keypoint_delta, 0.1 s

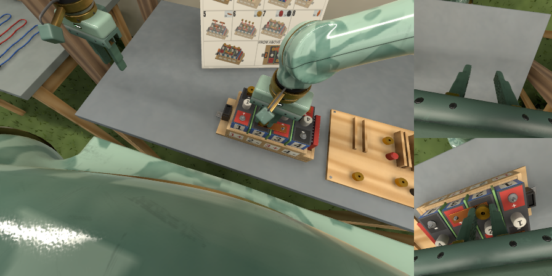R 155 385 212, 0 100 0, -90 0 44, 23. L -249 323 354, 0 100 0, -89 0 45, 42. Base. Head 19 68. Camera 497, 0 92 38, 100 0 0

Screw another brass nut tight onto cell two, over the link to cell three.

R500500500473500502527501496 L500500500 B500500500
